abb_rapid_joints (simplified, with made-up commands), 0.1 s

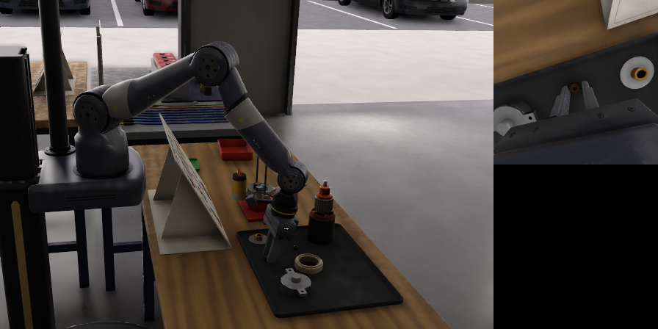R joints 34 69 66 -8 55 -28, 466 -300 21, -21 1 -98, 2 100 1, 26. Torso joints 587. Base. Camera 40 -1538 783, 26 90 -36, 97 -26 4
MoveAbsJ [33.8,69.0,66.4,-7.5,55.3,-27.7], v10, fine, tool0;
g_MoveTo 25.8;
Set_torso [586.6];
Set_base [0.0,0.0,0.0];

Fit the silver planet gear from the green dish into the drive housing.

MoveAbsJ [33.7,67.9,66.9,-7.4,55.9,-27.8], v50, fine, tool0;
